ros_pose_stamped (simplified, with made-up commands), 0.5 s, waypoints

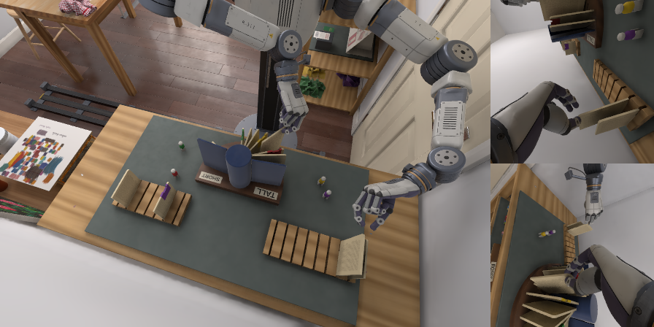R 468 122 1074, 38 -22 -90, 59 81 5, 0, tips 15 38 124, 24 52 126, 7 54 125, -10 43 56, -22 42 51. L 691 387 1058, 86 -10 -50, 8 100 -6, 16, tips 15 -31 124, 24 -62 125, 6 -62 125, -10 -40 66, -21 -39 59. Base. Camera 910 128 1678, -43 -13 -89, -27 96 -1
right_pose: {position: {x: 0.4685, y: 0.1220, z: 1.0738}, orientation: {x: 0.308, y: 0.924, z: -0.047, w: 0.222}}
right_gripper: {position: 0.0000}
right_thumb: {thumb_x: 0.0152, thumb_y: 0.0384, thumb_z: 0.1237}
right_index: {index_x: 0.0240, index_y: 0.0525, index_z: 0.1257}
right_middle: {middle_x: 0.0071, middle_y: 0.0538, middle_z: 0.1246}
right_ring: {ring_x: -0.0103, ring_y: 0.0430, ring_z: 0.0556}
right_little: {little_x: -0.0219, little_y: 0.0415, little_z: 0.0510}
left_pose: {position: {x: 0.6914, y: 0.3870, z: 1.0581}, orientation: {x: 0.019, y: 0.866, z: -0.046, w: 0.498}}
left_gripper: {position: 0.0163}
left_thumb: {thumb_x: 0.0153, thumb_y: -0.0308, thumb_z: 0.1245}
left_index: {index_x: 0.0241, index_y: -0.0620, index_z: 0.1255}
left_middle: {middle_x: 0.0062, middle_y: -0.0622, middle_z: 0.1253}
left_ring: {ring_x: -0.0096, ring_y: -0.0399, ring_z: 0.0660}
left_little: {little_x: -0.0210, little_y: -0.0394, little_z: 0.0594}
base: {forward: 0.0000, left: 0.0000, turn_left: 0.000}

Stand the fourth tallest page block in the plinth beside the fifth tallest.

right_pose: {position: {x: 0.4810, y: 0.1070, z: 1.0682}, orientation: {x: 0.325, y: 0.911, z: -0.041, w: 0.249}}
right_thumb: {thumb_x: 0.0186, thumb_y: 0.0553, thumb_z: 0.1169}
right_index: {index_x: 0.0217, index_y: 0.0424, index_z: 0.1220}
right_middle: {middle_x: 0.0060, middle_y: 0.0460, middle_z: 0.1203}
right_ring: {ring_x: -0.0101, ring_y: 0.0424, ring_z: 0.0557}
right_little: {little_x: -0.0214, little_y: 0.0415, little_z: 0.0510}
left_pose: {position: {x: 0.6914, y: 0.3864, z: 1.0584}, orientation: {x: 0.019, y: 0.866, z: -0.045, w: 0.498}}
left_gripper: {position: 0.0161}
left_thumb: {thumb_x: 0.0154, thumb_y: -0.0308, thumb_z: 0.1245}
left_ring: {ring_x: -0.0097, ring_y: -0.0398, ring_z: 0.0660}
left_little: {little_x: -0.0207, little_y: -0.0393, little_z: 0.0594}
base: {forward: 0.0000, left: -0.0001, turn_left: 0.000}
